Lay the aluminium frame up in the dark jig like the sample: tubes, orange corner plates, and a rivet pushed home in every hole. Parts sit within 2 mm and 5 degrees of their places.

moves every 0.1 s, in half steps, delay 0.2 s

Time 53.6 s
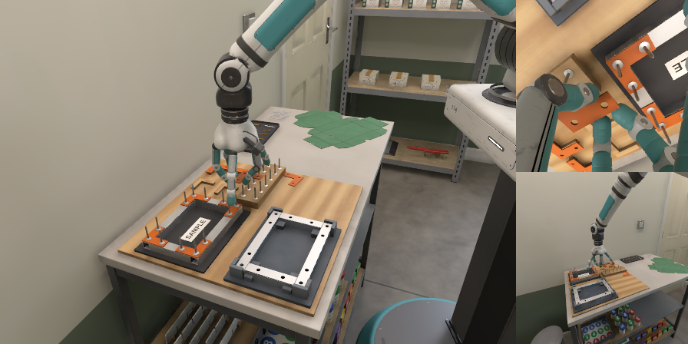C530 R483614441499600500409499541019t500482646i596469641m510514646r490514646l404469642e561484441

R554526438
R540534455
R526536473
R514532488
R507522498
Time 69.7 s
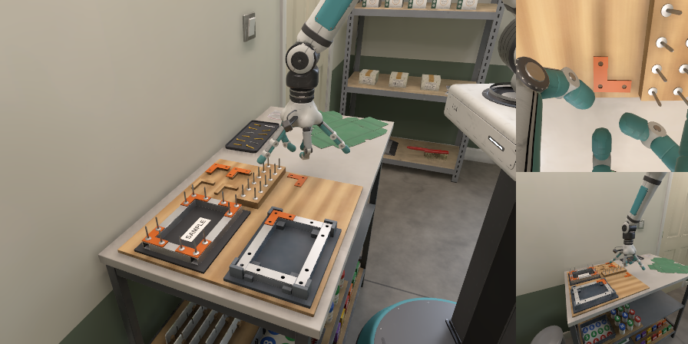C530 R518614475500600500470500595031t500476633i613464630m514519633r486519632l387464629e577471457

R500504497499442501500
R501506499500442500500
R501506499500448500500
R500504500500456500500
R501502501500464500500
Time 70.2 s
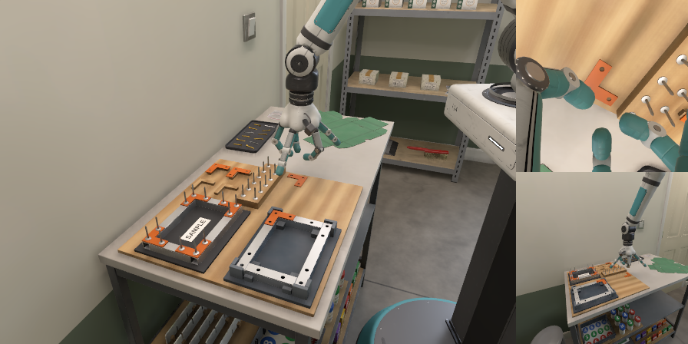C530 R518616474500600500424500565031t500476633i613464630m514519633r486519632l387464629e576472457

R503502500500472500500
R503492500500484500500
R501478501500494500500
R501462501
R503450500
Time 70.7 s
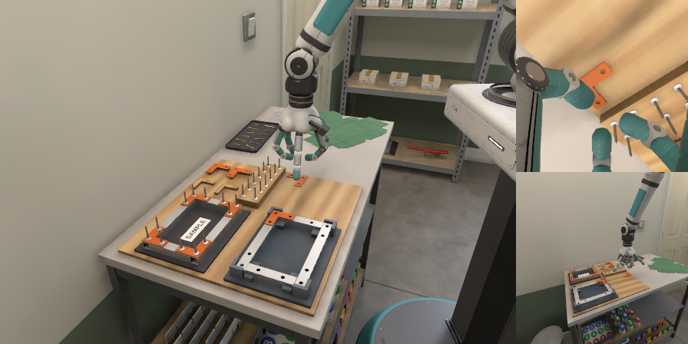C530 R518616474500600500410500543031t500476633i613464630m514519633r486519632l387464629e577471457

R503478500
R501542501
R501580501
R501580501
R501560501
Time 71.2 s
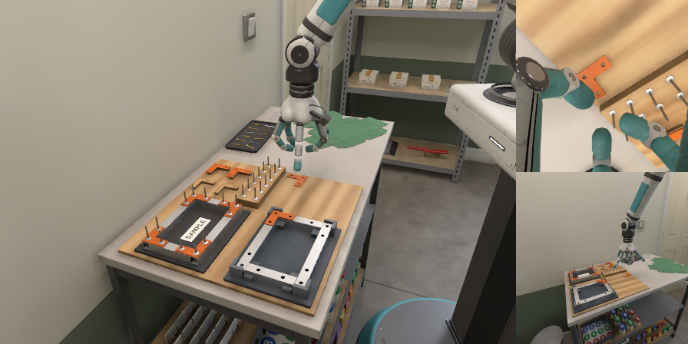C530 R518616474500600500410500543031t500476633i613464630m514519633r486519632l387464629e575473458

R503542500
R503524500
hold
R501500501
hold
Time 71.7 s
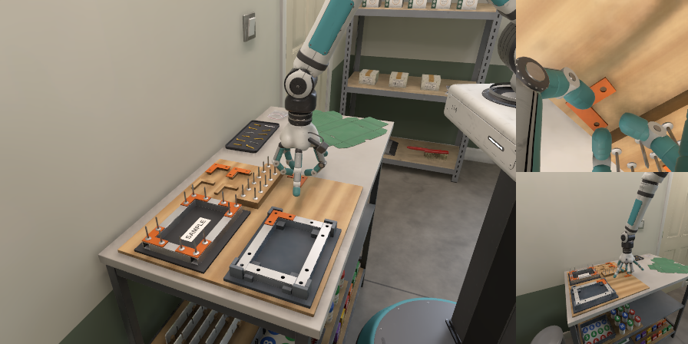C530 R518629474500600500410500544031t500476633i613464630m514519633r486519632l387464629e568479459

hold
R503508500
R504518501
R503526503
R501530501
R501528501
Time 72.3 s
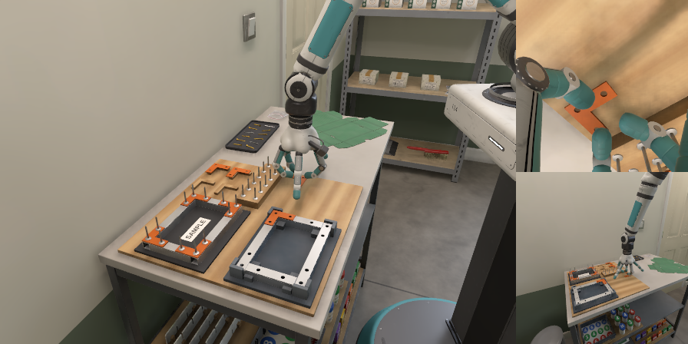C530 R518632474500600500410500544031t500476633i613464630m514519633r486519632l387464629e566481460

R503520500
R503508500
hold
hold
Rm500501500
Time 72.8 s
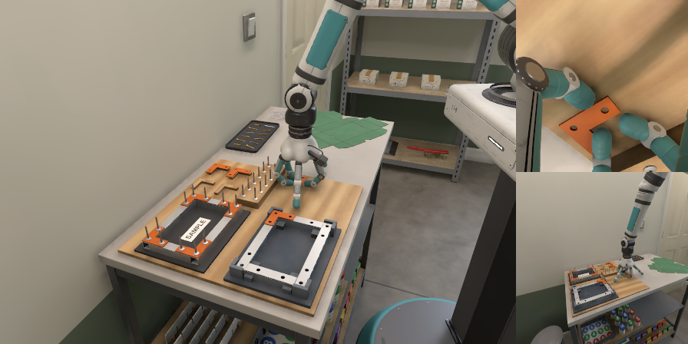C530 R518637474500600500410500543031t500477632i613464630m514519632r486519632l387464629e564484461

Rt500501500m499499500r501499500
Rt500504500m497496500r503496500
R500500500t500505500
Rm497496500r503496500
Rt500504500m497496500r503496500
R503500500t500504500
Rt500499500m500500501r501499500
Rt500501498i499500500m499499498r501499498l501500501
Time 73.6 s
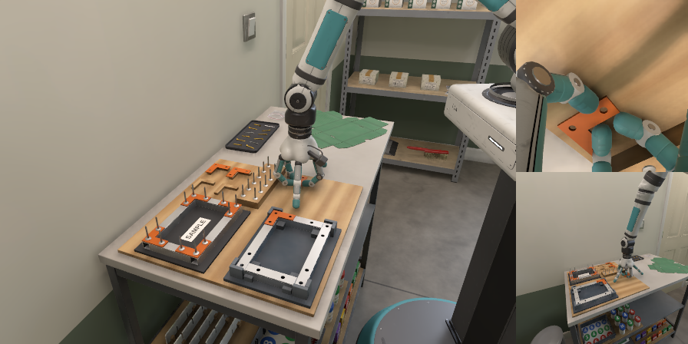C530 R518637474500600500410500544019t500482632i613464630m510514633r490514633l387464629e564484461

Rt500503497i497501502m498497497r502497497l505501504
Rt500505497i494502505m497496497r502496497l506502505
R503498500i494502505l506502505
R501490501500498500500i494502505m498496497l506502505
R501480501i494502505l506502505
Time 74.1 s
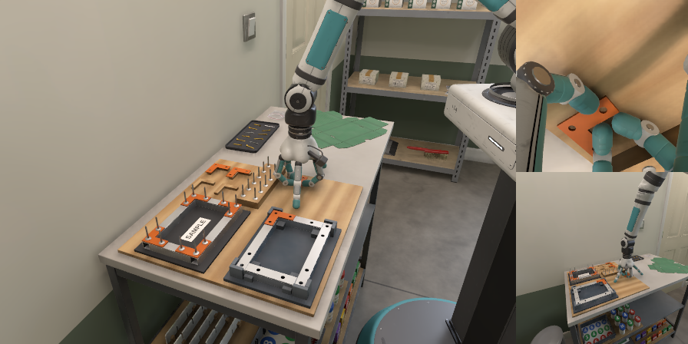C530 R518637474500600500410500544018t500482632i608465634m509514632r490514632l392465633e564484461

R501464501501496501500i496501503m499496498l506502504
R500450497500492500500m500496498l506502504
R498436490500484500500i498500501l506502504
R495428482500476500500r501496498l507502504
R490428470500464500500l507502504
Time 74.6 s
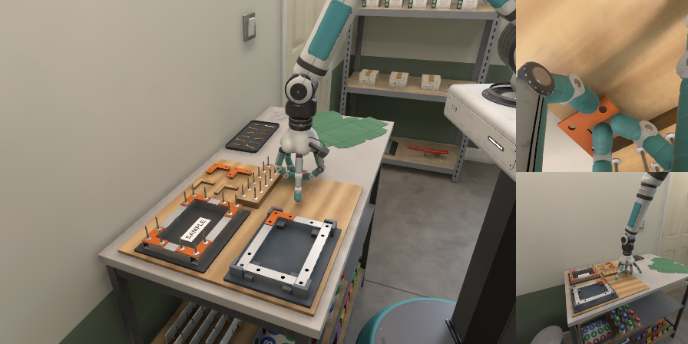C530 R518628473500600500408500539018t500482632i601467639m509514632r491514632l400468639e570477459

R485436461501454499500t500506496i498501501l506502503
R481454454501446499500i497501502l506502503
R481472451500442500500
R481486451499442501500i497501502m501495498
R481492451499442501500
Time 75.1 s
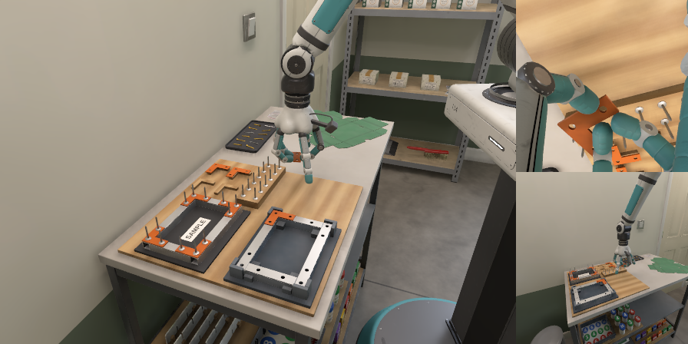C530 R514613463500600501400500499018t500482632i597468641m509514632r491514632l409470644e576470451

R482498449499442499500
R482498449499442499500r500495497
R481498451500440500500
R483498451499440501500
R483498451499442501500
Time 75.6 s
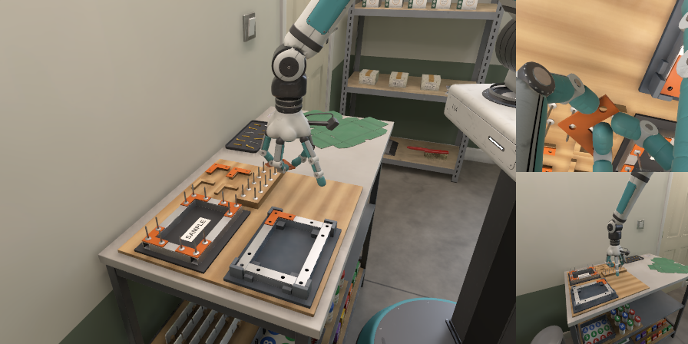C530 R508611450500600500413500450018t500482633i595469643m509514632r491514632l411471645e575471446

R482498452500442500500
R481500451500442500500
R481500451499442501500
R481498451499442501500m502495499r499495498
R483496451500442500500
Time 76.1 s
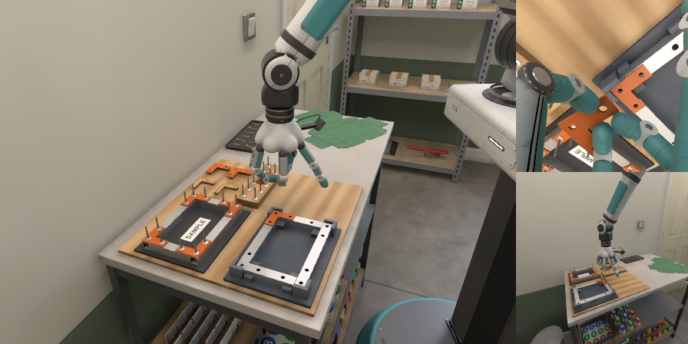C530 R503612436500600500453501412018t500482633i595469643m509514632r491514632l411471645e572474439

R483498451500442500500
R481498451499442501500
R481500451499440501500
R482500452500440500500
R482502452500442500500
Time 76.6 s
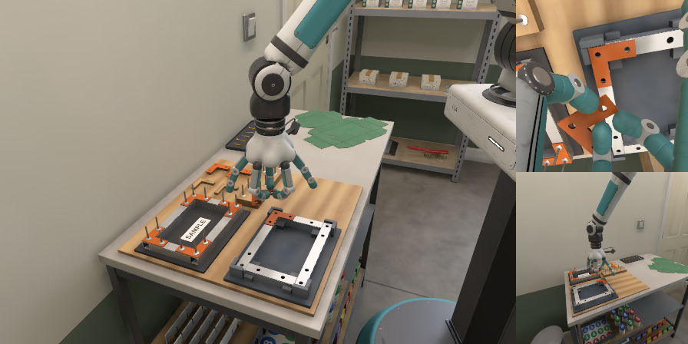C530 R496611421500600500513500401019t500482633i595469643m511513633r490513632l411471645e568478432

R482504452499442501500
R482508452499442501500
R482512449500442500500
R482518452500442500500m500495497
R482526455499446501500
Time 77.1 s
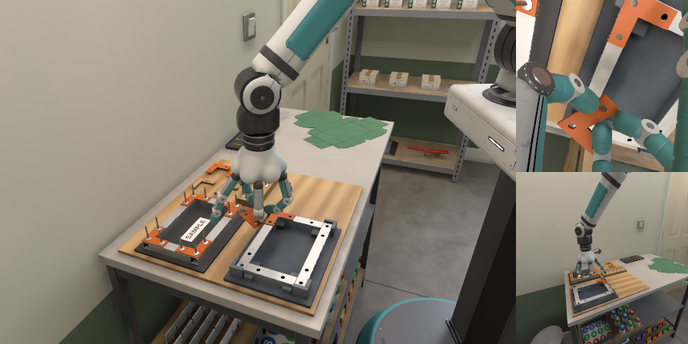C530 R491614407500600500564500423019t500482633i595469643m511513633r490513632l411471645e564483425

R487534465497456500500
R491538472500466500500
R495534485500478500500
R500526494499490501500
R503514500499496501500
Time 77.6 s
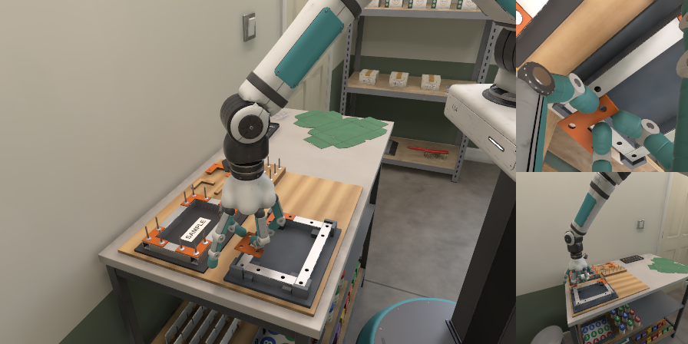C530 R487623396500600501590500457019t500482633i595469643m511513633r490513632l411471645e559492419

R501502501
R501498501
hold
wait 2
R503500503m500495496r499496498
R503504503499498501500
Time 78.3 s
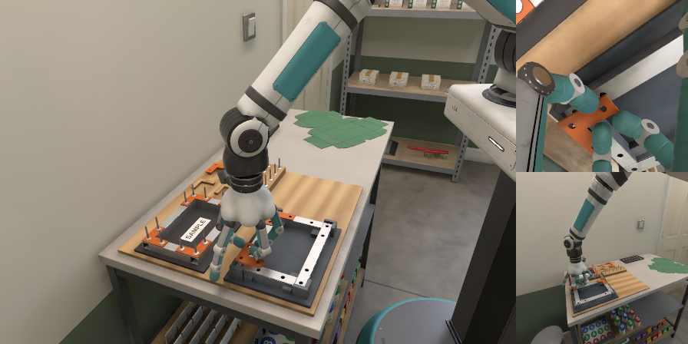C530 R487626396500600500592500460019t500482633i595469643m511513633r490513632l411471645e558493419

R503506503
R503508503499498501500
R503508503
R503506503499500501500
R501504501
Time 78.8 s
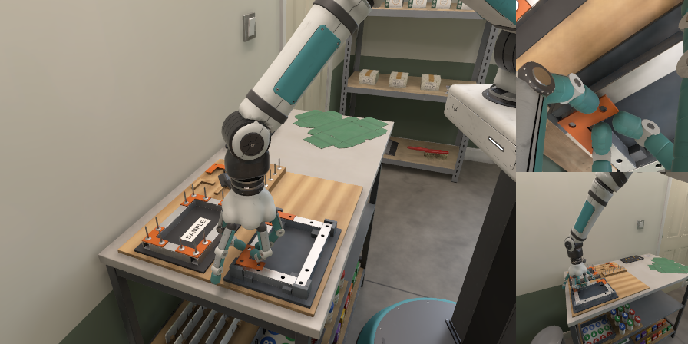C530 R487628396499600499592500461019t500482633i595469643m511513632r490513632l411471645e557494419

R500502503
R500502503
R501502501
R501502501
R501502501
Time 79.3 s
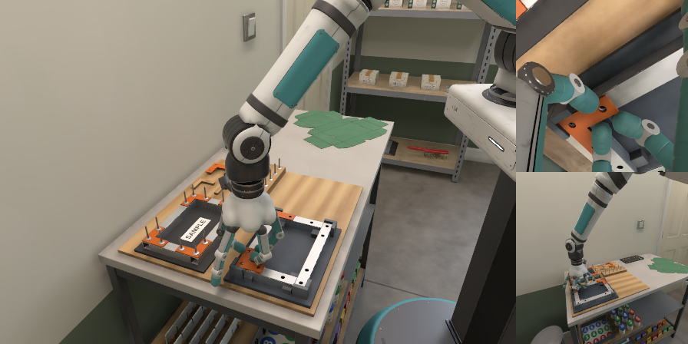C530 R487629396499600499592501461019t500482633i595469643m511513632r490513632l411471645e557495419

hold
hold
R501498501t500505496m500496498r499497499
Rt500502499m500499500r500499500
R501496501t500499500m500501500r500501500
Rm501501500r499501500
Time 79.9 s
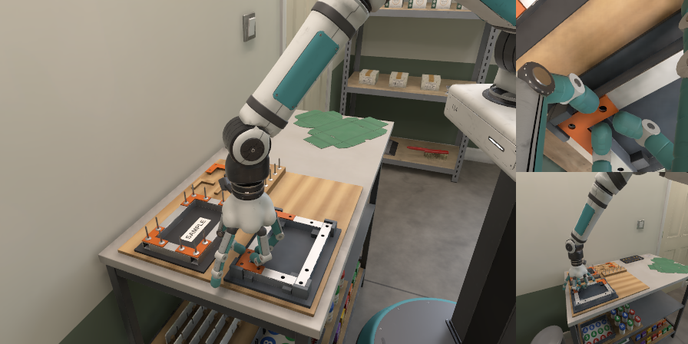C530 R486630396499600499592501461019t500482633i595469643m511514632r490514632l411471645e557495419

Rt500498500
Rt500496500i507498496m502503500r497503500l491497495
Rt500496500i510497493m503504500r497504500l485495491
R501496501m502504500r497504500l482494489
R501484501i508497494l485495490
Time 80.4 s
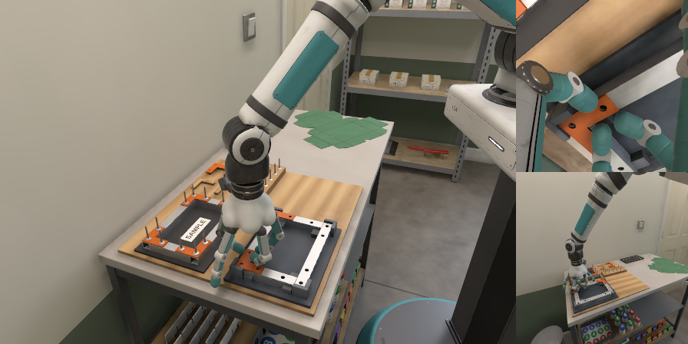C530 R486630396499600499592501461024t500479633i598468641m512515632r488515632l407470643e557495419

R503468503i508497493l490497492
R503448506i508497493
R500434514500504500500i504499496l496499496
R495428537501506499500i504499496
R491434561501506499500
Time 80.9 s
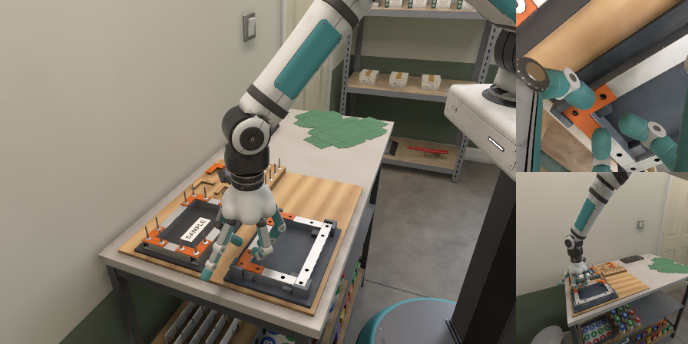C530 R486622397498600499592501461030t500477633i610464632m514519632r486519632l390464632e560489421

R487458579501506499500
R486482587501506499500l497499497
R489502578501506499500
R493510562500506500500l496499496
R497516541
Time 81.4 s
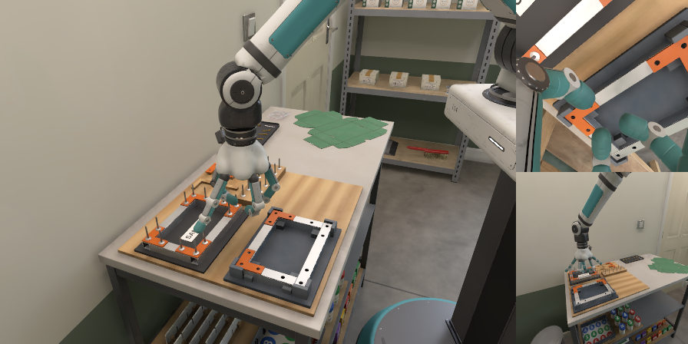C530 R483610415500600500589500455030t500477633i613464629m514519632r486519632l390464632e562484431

R498516523
R500510508
hold
hold
hold
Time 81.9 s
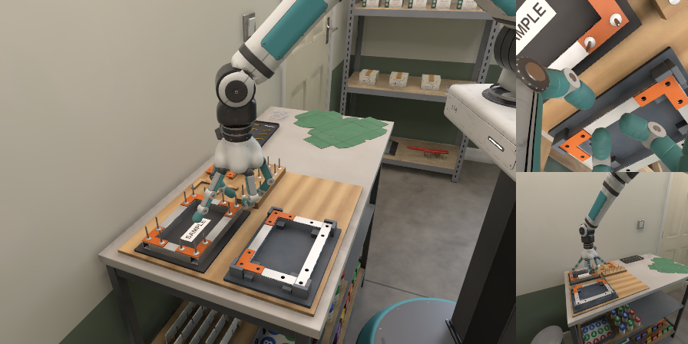C530 R482614422500600500588500453030t500477633i613464629m514519632r486519632l390464632e560486433

Rm500501501r500501501
Rt500492507m505507507r496507507
Rt500475514m517523516r484523516
Rt500449516m529540516r471540516
Rt500446508m531542508r469542508
Rm525534499r475534499
